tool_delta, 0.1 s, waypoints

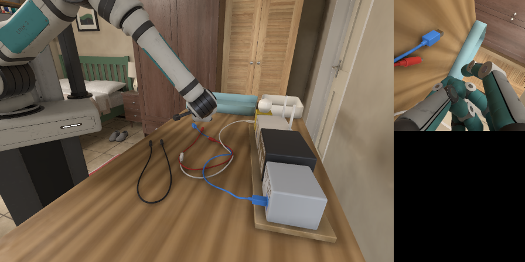R 24 239 764, 4 38 93, 55 -78 30, 24, tips 0 32 90, 17 -5 147, -3 -11 124, 8 -14 107, -14 -5 147. Base. Camera 1162, 0 40 92, 100 -1 0

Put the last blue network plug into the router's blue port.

R517486507520507471507t500496510i500500500m490493484r504497487l500500500 B500501500
